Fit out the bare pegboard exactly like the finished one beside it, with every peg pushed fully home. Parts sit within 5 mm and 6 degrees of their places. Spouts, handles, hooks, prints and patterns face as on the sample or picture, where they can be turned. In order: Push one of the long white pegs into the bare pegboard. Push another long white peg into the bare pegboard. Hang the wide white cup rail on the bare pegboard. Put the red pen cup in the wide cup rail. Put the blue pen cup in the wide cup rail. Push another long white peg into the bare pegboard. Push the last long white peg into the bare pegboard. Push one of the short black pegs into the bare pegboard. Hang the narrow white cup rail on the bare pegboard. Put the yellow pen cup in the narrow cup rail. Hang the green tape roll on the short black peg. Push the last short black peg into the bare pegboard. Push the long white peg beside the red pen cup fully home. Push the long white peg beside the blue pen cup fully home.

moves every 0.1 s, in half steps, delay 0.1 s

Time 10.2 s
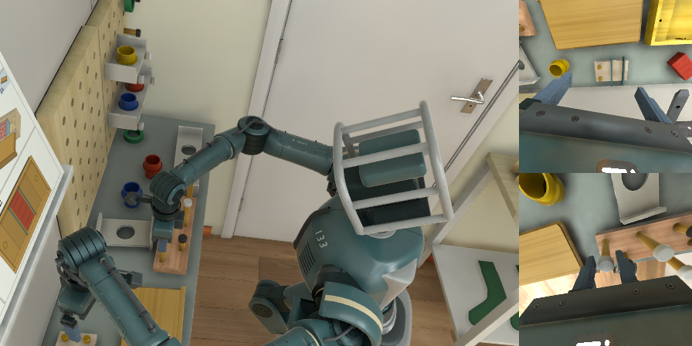C546 R485758420499600500502500600027e534707477 L458729357500600500471500404110e513689307

hold
hold
R500496500
R500478500e502484502
R500458500e502472500
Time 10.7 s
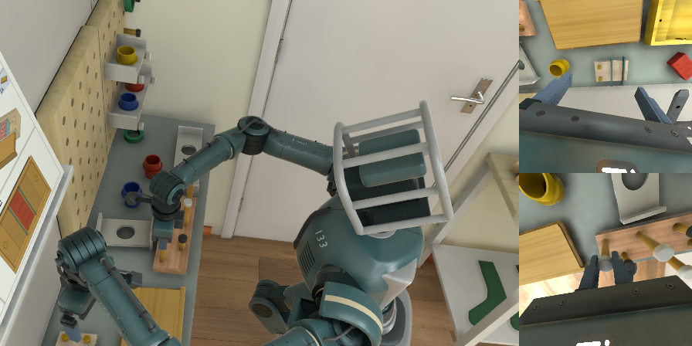C546 R485758420500600500502500600022e534707477 L457729357500600500471500404110e513689307

R498442500500500504500e504464502
R492442501499500512500
R484458502499500526500
R474478503501500538500
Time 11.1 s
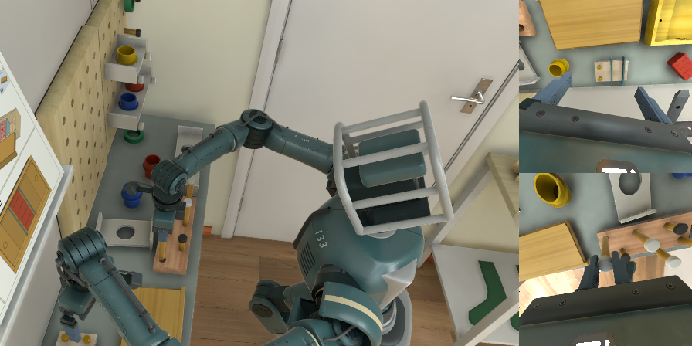C546 R484746420494600500502500600022e535700479 L457729356500600500471500404110e513689307

R470492502502500548500
R468498502501500554500
R470496502501500556500
R470494502501500556500
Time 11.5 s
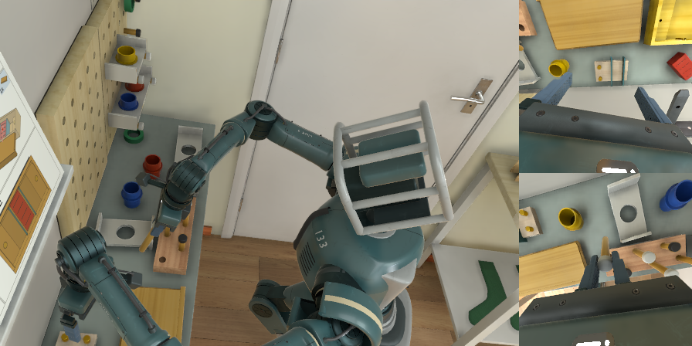C546 R478744421459591501502500600022e538699486 L457729357500600500471500404110e513689307

R474490501501500556500
R476488503501500556500
R476486503501500556500
R476486501501500556500
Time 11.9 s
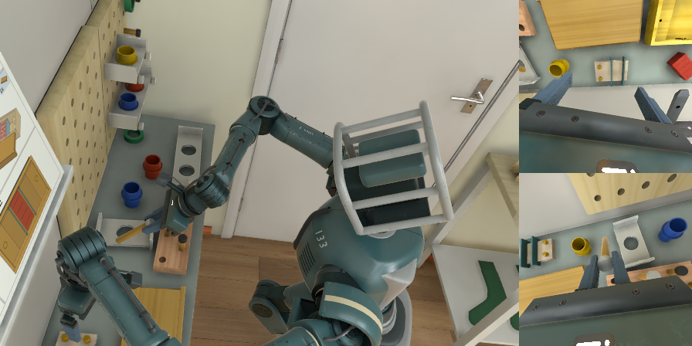C546 R472742421426568502502500600022e539700491 L458729357500600500471500404110e513689307

R478488503501500556500
R480486502501500556500
R480486502501500556500
R482486502501500556500
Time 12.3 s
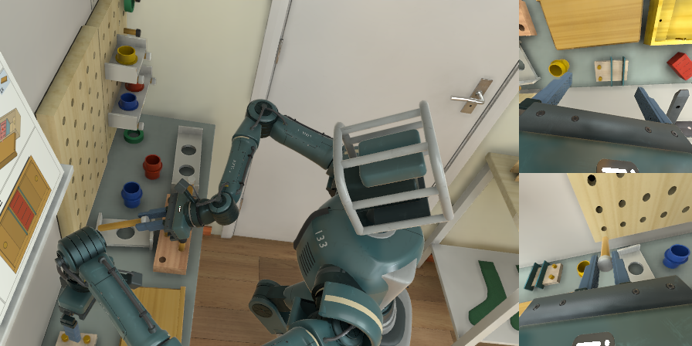C546 R468739421406533502502500600022e539707491 L458729357500600500471500404110e513689307

R488490501500498548500
R492492501500498536500
R494494501501500522500e497510494
R498496500
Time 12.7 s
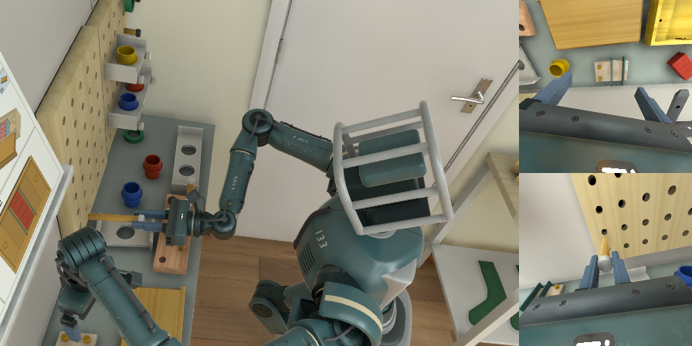C546 R466738422400505501501500600022e539712491 L457729357500600500471500404110e513689307

hold
hold
hold
R490498499500500502500
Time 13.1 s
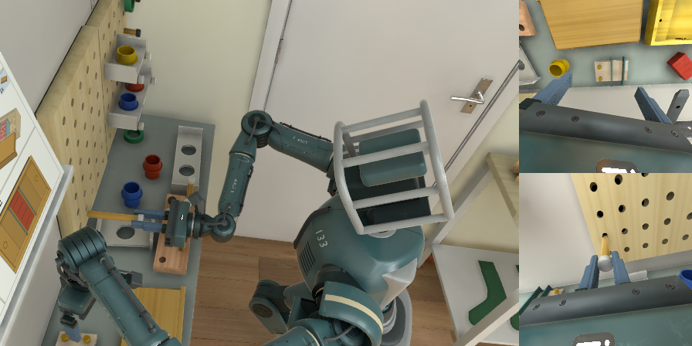C546 R466737422400501502502500600022e538712490 L457729357500600500471500404110e513688307

R482498500500500504500
R480500498500502504500
R482500500500502504500
R482500500
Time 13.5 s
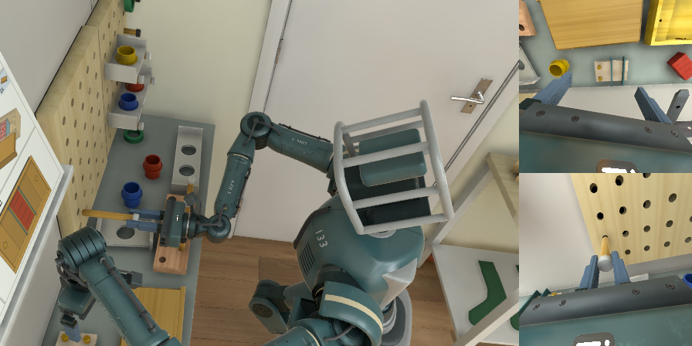C546 R462737422400499502502500600022e538713489 L457729357500600500471500404110e513688307

R480502500
R478500501
R478500503
R482500504
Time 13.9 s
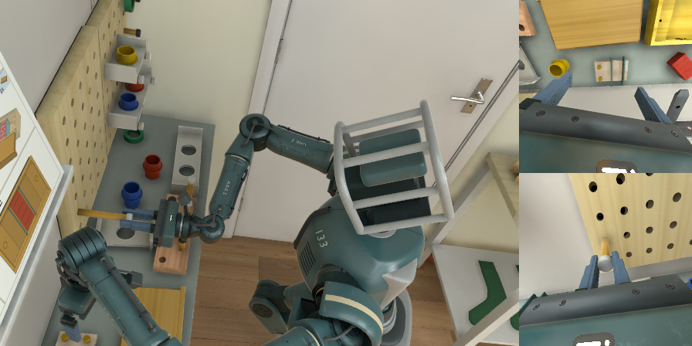C546 R459737422400498502502500600022e537713487 L458729357500600500471500404110e513688307

R487500506
hold
hold
R472498503
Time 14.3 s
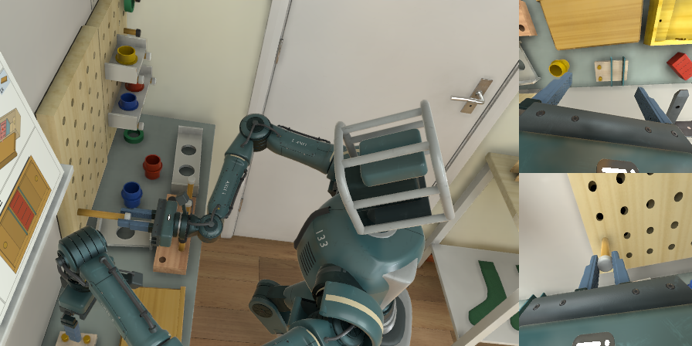C546 R458737422400498502502500600022e537714487 L458729357500600500471500404110e513688307

R456498503
R456498503
R470500506
R481500506
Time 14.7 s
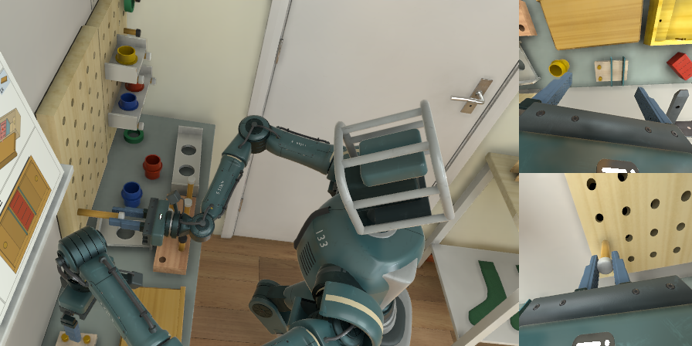C546 R452737422400498502502500600022e537714486 L458729357500600500471500404110e513688307

hold
R494500503
R500500502
hold
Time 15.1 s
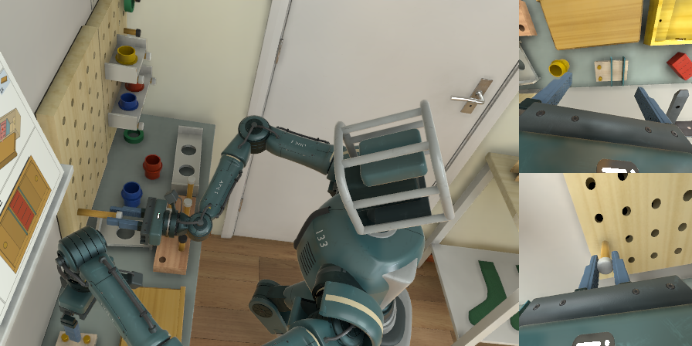C546 R451737422400498502502500600022e537714486 L458729357500600500471500404110e513688307

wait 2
R494500503
R490500503
R489500505
hold
